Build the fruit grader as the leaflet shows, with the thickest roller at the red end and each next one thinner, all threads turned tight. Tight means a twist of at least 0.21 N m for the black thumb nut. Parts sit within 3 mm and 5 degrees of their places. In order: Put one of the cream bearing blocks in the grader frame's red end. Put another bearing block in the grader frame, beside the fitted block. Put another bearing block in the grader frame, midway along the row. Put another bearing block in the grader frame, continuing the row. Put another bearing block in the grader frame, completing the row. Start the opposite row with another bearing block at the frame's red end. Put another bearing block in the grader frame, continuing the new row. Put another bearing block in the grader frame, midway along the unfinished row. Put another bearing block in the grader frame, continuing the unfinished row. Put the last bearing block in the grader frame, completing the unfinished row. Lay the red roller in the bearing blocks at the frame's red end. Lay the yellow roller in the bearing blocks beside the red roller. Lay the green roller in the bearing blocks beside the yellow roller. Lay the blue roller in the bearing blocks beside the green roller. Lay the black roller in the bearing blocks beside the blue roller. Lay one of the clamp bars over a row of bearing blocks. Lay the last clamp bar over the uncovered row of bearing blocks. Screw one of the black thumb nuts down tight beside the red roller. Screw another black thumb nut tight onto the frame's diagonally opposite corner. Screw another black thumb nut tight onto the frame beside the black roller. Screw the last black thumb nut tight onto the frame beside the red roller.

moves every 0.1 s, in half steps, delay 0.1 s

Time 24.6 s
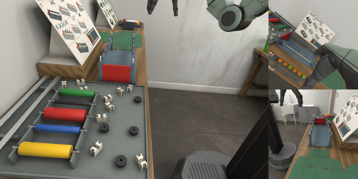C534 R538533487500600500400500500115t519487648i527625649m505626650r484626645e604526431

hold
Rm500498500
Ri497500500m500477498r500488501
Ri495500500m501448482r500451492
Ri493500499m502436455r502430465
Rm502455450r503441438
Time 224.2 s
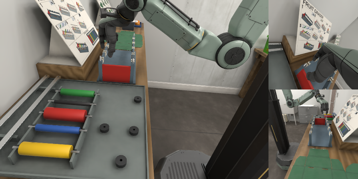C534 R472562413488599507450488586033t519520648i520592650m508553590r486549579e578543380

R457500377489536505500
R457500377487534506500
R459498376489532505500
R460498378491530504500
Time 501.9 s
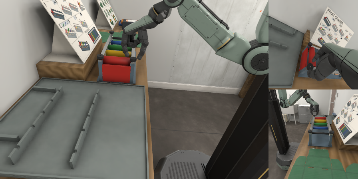C534 R502565416499600500408500539022t519527649i520585650m508552589r487548579e603545378

R500412500
R500414500
R500430500
R500448500
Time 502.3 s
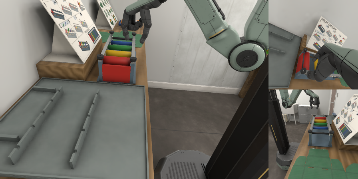C534 R502546416499600500408499539027t520524649i520588650m508552589r487548579e592545382

R500472500
hold
hold
hold
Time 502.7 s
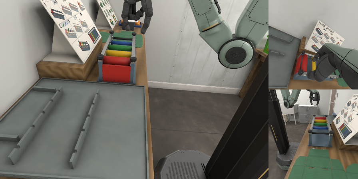C534 R502539416499600500408499539027t520524649i520588650m508552589r487548579e586544385

hold
hold
hold
hold
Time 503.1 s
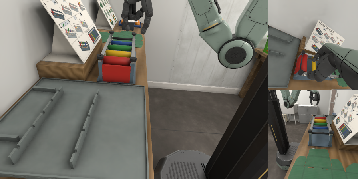C534 R502539416500600500408500539027t520524649i520588650m508552589r487548579e586544385

hold
hold
hold
hold
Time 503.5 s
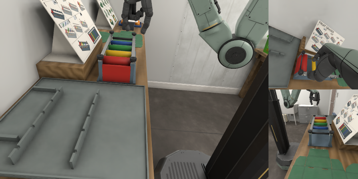C534 R502539416500600500408500539027t520524649i520588650m508552589r487548579e586544385

done
